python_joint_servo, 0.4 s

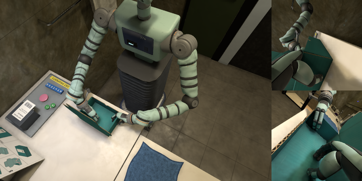R joints 39 23 -25 87 85 -91 -13, 498 -81 835, 1 0 -100, 28 96 0, 29, tips 12 19 104, 18 60 105, 4 61 105. L joints 27 35 -34 101 87 -53 -54, 464 61 840, 44 -29 -85, 6 95 -30, 6, tips 9 -30 102, 18 -48 103, 3 -50 104. Torso joints 264. Base. Camera 656 327 1757, -42 -26 -87, -50 87 -2
right.servo_j([0.673, 0.400, -0.434, 1.510, 1.483, -1.580, -0.228])
right.gripper.move(0.029)
right.move_thumb(0.012, 0.019, 0.104)
right.move_index(0.018, 0.060, 0.105)
right.move_middle(0.004, 0.061, 0.105)
left.servo_j([0.479, 0.606, -0.595, 1.766, 1.523, -0.917, -0.944])
left.gripper.move(0.006)
left.move_thumb(0.009, -0.030, 0.102)
left.move_index(0.018, -0.048, 0.103)
left.move_middle(0.003, -0.050, 0.104)
torso.move(0.264)
base.move(0.000, 0.000, 0.000)

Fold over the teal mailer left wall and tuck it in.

right.servo_j([0.664, 0.397, -0.433, 1.498, 1.478, -1.569, -0.248])
right.gripper.move(0.013)
right.move_thumb(0.014, 0.031, 0.102)
right.move_index(0.017, 0.053, 0.104)
right.move_middle(0.004, 0.057, 0.104)
left.servo_j([0.481, 0.602, -0.600, 1.761, 1.507, -0.914, -0.947])
left.gripper.move(0.007)
left.move_thumb(0.009, -0.029, 0.102)
left.move_index(0.018, -0.049, 0.103)
left.move_middle(0.003, -0.051, 0.104)
torso.move(0.263)
